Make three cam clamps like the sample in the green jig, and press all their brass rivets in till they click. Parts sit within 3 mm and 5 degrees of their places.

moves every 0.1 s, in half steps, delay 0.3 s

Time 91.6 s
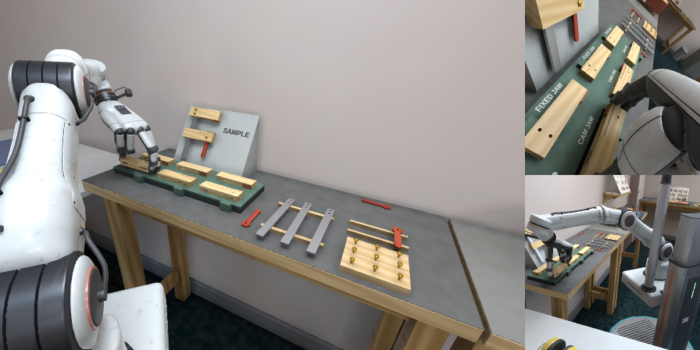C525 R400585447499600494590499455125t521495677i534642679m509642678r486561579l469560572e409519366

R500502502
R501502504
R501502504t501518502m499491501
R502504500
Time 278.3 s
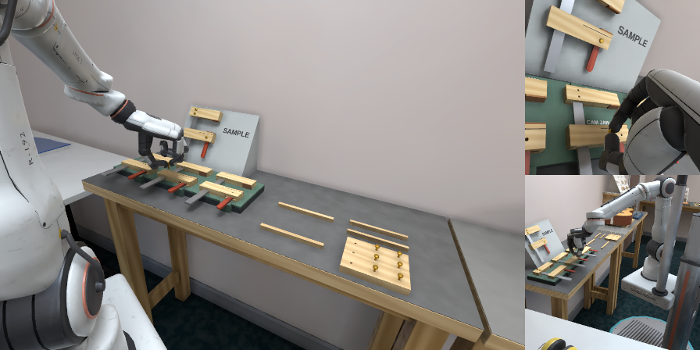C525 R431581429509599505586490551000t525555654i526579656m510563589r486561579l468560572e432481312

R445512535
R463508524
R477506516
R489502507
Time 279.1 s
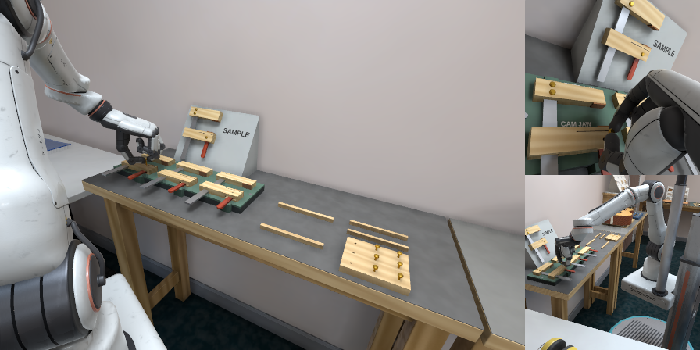C525 R410585442508600504586491551000t525555654i526579656m510563589r486561579l468560572e421486331

R503500497
R503502497
R503504497
R503506497
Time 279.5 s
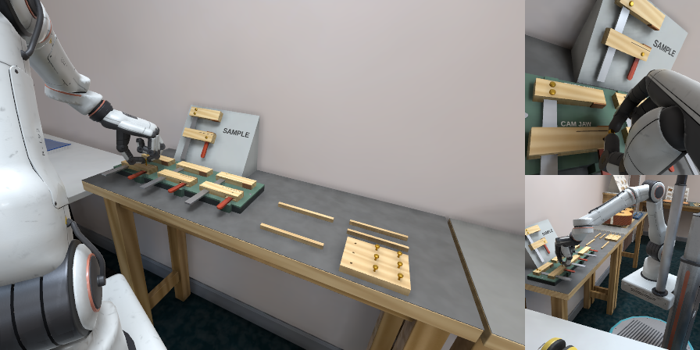C525 R410585442508600504585491551000t524554654i526580657m510564589r486561579l469559572e422486331

R503506497
hold
R501502498
hold
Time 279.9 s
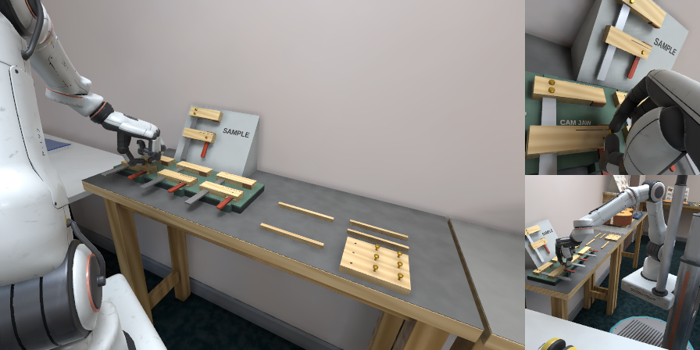C525 R411586441508600504586491551000t524554654i526580657m510564590r485561580l469559572e422486331

R501502498
R501502498
hold
R502502500
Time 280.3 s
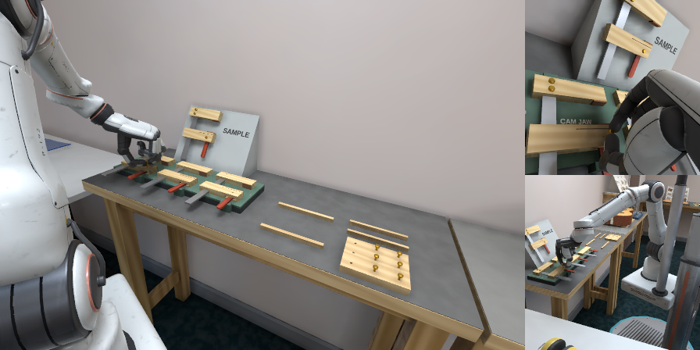C525 R411587441508600504586491551000t524554654i526580657m510564590r485561580l469559572e422486331

hold
R501502498
R500502498
R500504498
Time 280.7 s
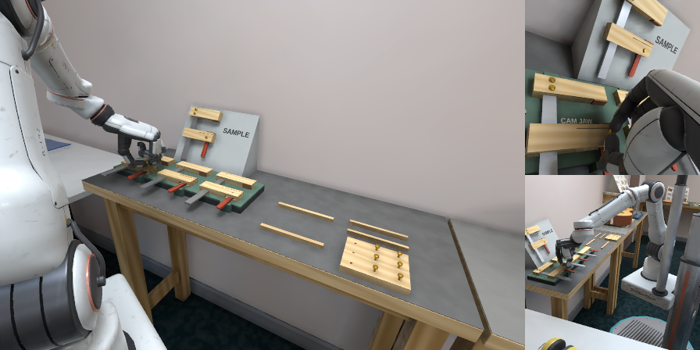C525 R411588441508600504586491551000t524554654i526580657m510564590r485561580l469559572e422486331

Rt501504498r500500501l501500501
R501498498t501505498i501495498l501500500
Rr500501500
hold
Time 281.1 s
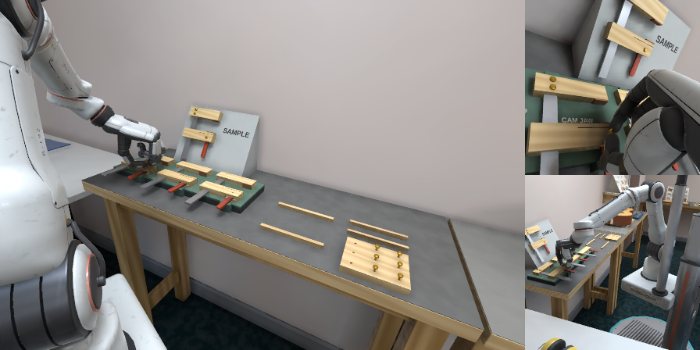C525 R411588441508600504586491551000t524554654i526580657m510564590r485561580l469559572e422486331

Rt501505498m500500499
Rr500500499
hold
Rt501504498i501496498
Rt500501500i500499500
Rt500499500i500501500r500500501
Rt500498500i500501500
Rt500498500i500502500
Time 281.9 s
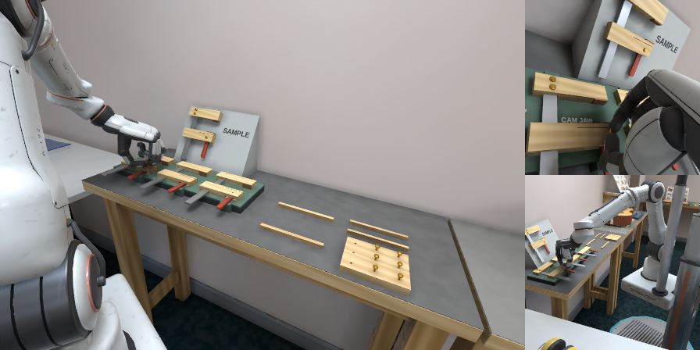C525 R411588441508600504586491551000t525554654i526580657m510564589r486561580l469559572e422486331

Rt500497500i500502500
Rt500497500i499504500
Rm500499503r500499502l500499502
Rm500499508r500498506l501497504
